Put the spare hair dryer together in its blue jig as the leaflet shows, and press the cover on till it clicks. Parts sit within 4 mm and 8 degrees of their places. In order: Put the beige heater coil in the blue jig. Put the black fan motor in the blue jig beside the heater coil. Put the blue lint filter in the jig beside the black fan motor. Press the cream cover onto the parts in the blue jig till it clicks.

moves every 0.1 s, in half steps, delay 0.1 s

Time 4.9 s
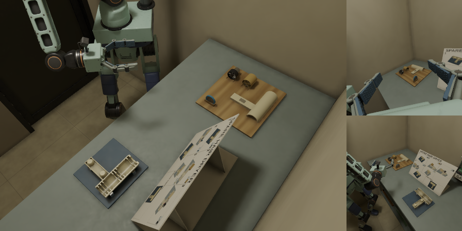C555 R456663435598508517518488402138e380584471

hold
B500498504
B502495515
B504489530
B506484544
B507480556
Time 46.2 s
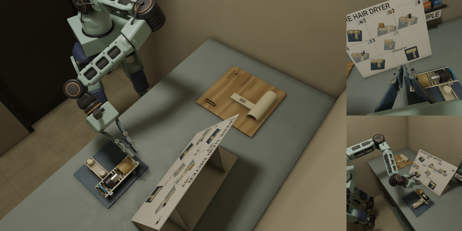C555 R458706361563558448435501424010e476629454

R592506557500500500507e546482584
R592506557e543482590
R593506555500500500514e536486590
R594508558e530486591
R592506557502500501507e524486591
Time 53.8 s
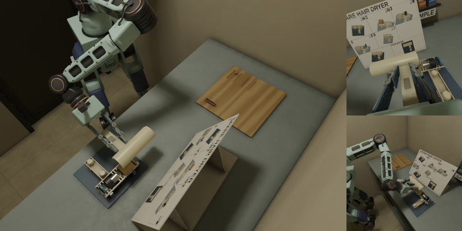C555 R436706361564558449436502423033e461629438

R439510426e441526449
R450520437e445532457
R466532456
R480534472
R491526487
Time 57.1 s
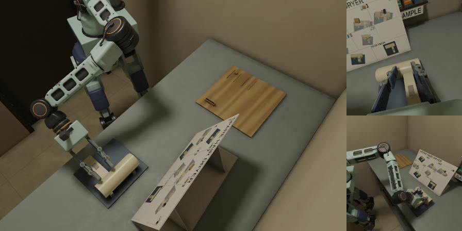C555 R429713345562559449436502424046e452636429

R533502500e521498514
R520502501
hold
R500500500
hold
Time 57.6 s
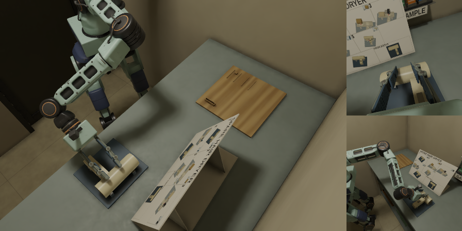C555 R434713345562559449435501424046e455636431

R500502500
R500506500
R500512500
R500518500
R500522500
R500532500
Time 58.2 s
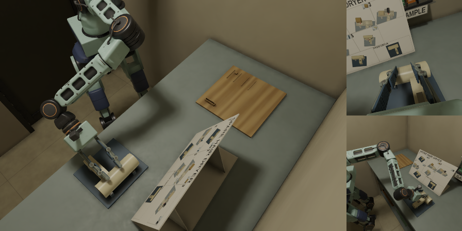C555 R434714345562558448435501424046e454637430

R500540500
R500546500e497528495
R501550498505500503500
R502550499
R502548499
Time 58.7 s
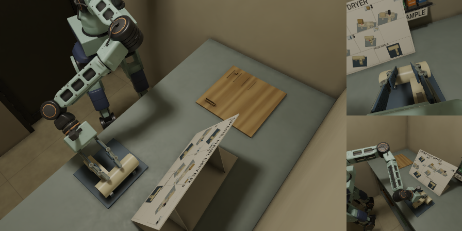C555 R434715345564555447436501423047e453638429

R502534499
R502520499
R502506499507500506497
R502494499505500505496e509494506
R502490499503500503490
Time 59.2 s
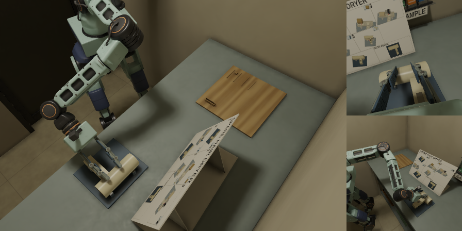C555 R434714345563558449436502423044e454636430

R502492501500500500503
hold
R500498500
hold
hold
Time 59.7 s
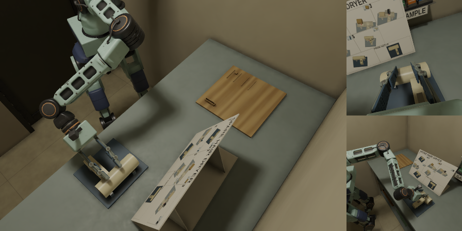C555 R435713345563559449436502423046e454636431

hold
hold
R498480501500500500523
R493458504500500500540
R484450514500500500540e502472507
R473452524500500500540e497476503
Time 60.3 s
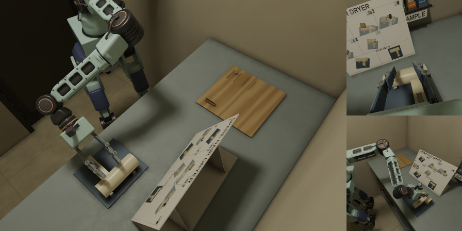C555 R433706346562559449436502423071e454631432

R458452534500500500540e490474499
R450452543500500500540e488474499
R457464538500500500539
R468474527e479474494
R484488512e483478495
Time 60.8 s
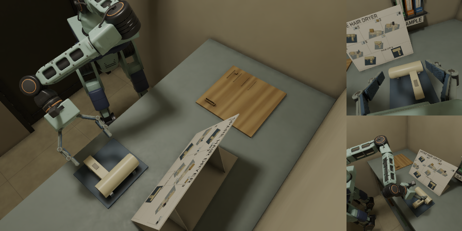C555 R422695355562559448435501424138e451624432

hold
R500502500
hold
hold
hold
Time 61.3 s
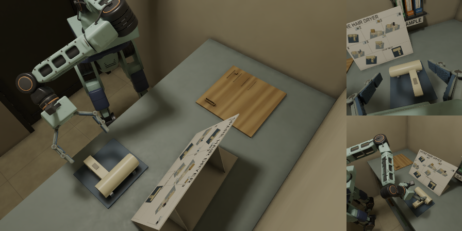C555 R421694356562559449435501424138e451623432

hold
hold
hold
hold
hold
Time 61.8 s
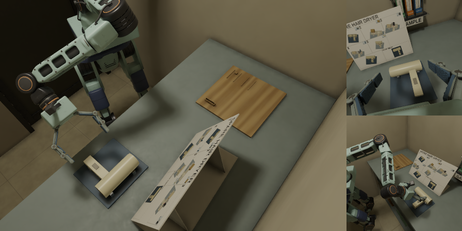C555 R421694356562559449436501424138e451623432

done
